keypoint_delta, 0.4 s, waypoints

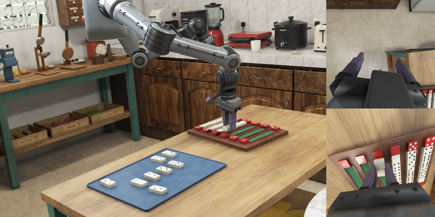R 226 546 1648, 2 99 14, -58 -10 81, 26. L 249 376 2356, 39 91 14, 49 -7 -87, 94. Base. Camera 1434, -2 27 96, 100 8 0

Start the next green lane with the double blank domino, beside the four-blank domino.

R509504511485498522514503480 L500500500499501499500500500 B500500500
